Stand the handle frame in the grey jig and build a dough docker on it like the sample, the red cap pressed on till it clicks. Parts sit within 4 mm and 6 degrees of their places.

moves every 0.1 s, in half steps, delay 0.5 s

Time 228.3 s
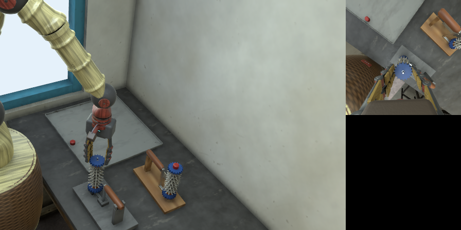C538 R480769518500600500598500479057e414619506

hold
R494472505500502500468
R487454518500504500500
R474466548500512500500
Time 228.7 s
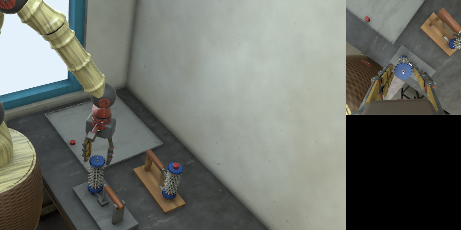C538 R480769518500600500598500479064e414619506

R457500578500518500500
R455530591500522500500
R458548588502520501500
R457556582503520502500
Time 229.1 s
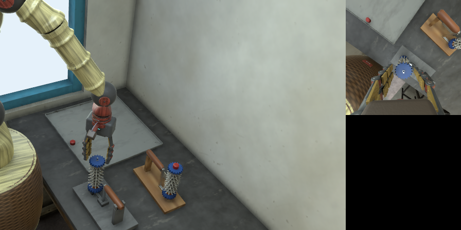C538 R480766519500600500598500479064e413618505

R458556580504520501500
R455558581503520500500
R455558581503520500500
R455558581502520501500
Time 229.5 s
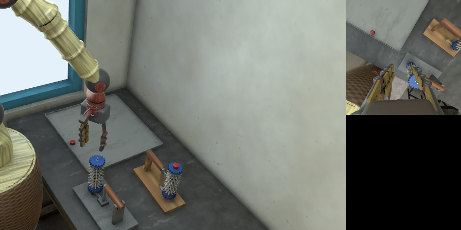C538 R472767535501600498594499466054e409618508

R458558580502520501500
R460560582503520500500
R458560580504520501500
R458558580504516501500
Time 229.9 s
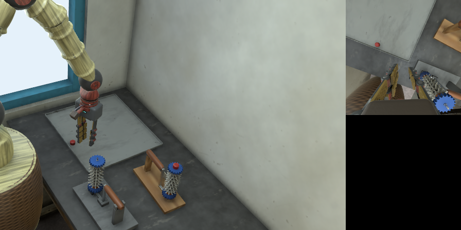C538 R464779552500600499588499453032e416622518

R460556577504512501500
R470552557502508501500
R480546535
R491528513
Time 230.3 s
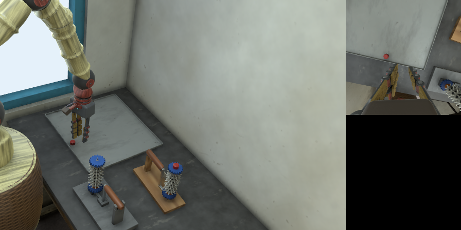C538 R455792570501600498581499441032e421629533

R496508502
hold
hold
hold
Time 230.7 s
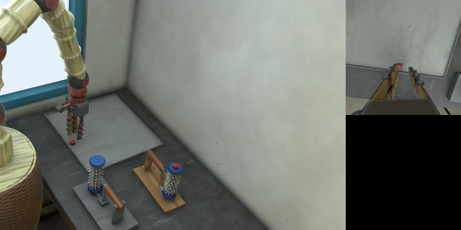C538 R448804584500600498576499435032e423638548

hold
hold
R500498497
hold
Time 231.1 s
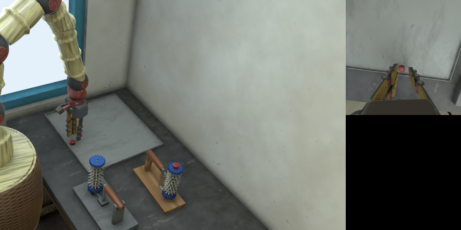C538 R447806586500600499576500434032e424641551

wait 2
R498498496501508498500
R495500497501518498500
R493502495500526500500
R494504498500532500500
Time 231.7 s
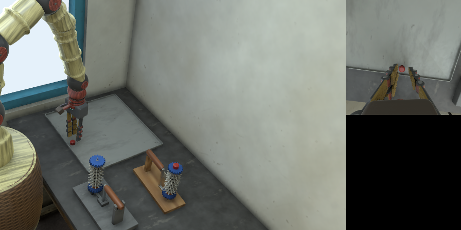C538 R447806586500600500576500434032e424641552

R494504498500534500500
R493506495500532500500
R493514495500522500500
R496522495500512500500
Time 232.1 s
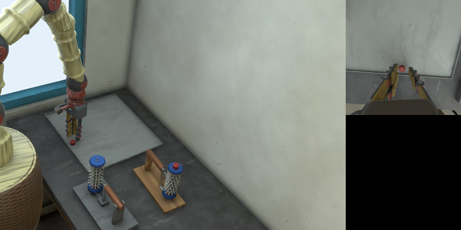C538 R447807586500600500570500428032e424641552

R498524496
R500518497
R498508499
hold
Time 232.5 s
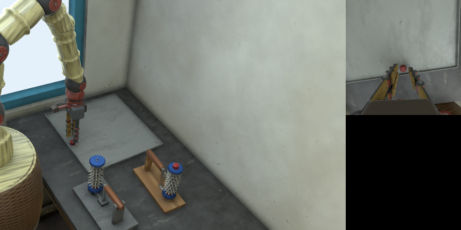C538 R446808586500600500554500416032e424642553

R500498497
R500498497502500501468
hold
hold
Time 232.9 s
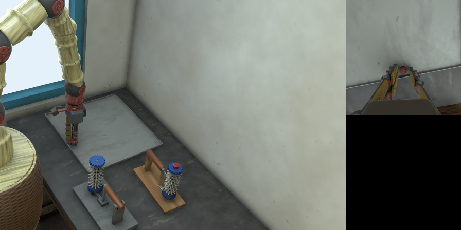C538 R445814585500600499549500413032e426645556

hold
R500496497
hold
hold
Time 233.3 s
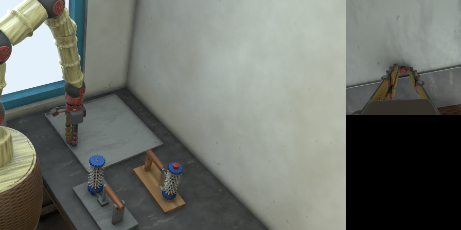C538 R445814585500600500549500413032e426646556

hold
hold
hold
hold
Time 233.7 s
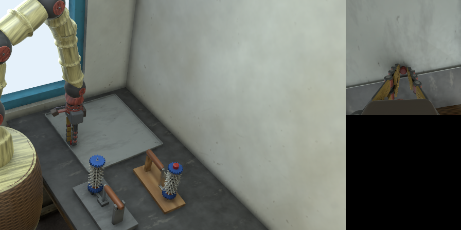C538 R445814585499600500549500413022e426646556

hold
R502468494
R506442487
R521428466501498498500
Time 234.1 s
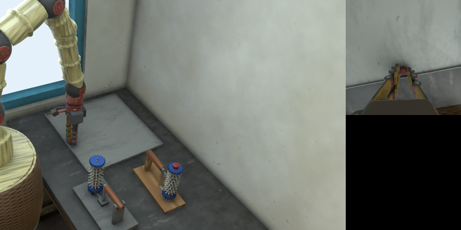C538 R445814585499600500549500413021e426646556

R534434441500492500500
R544438431500480500500
R549440427497470500500
R549440424497464500500
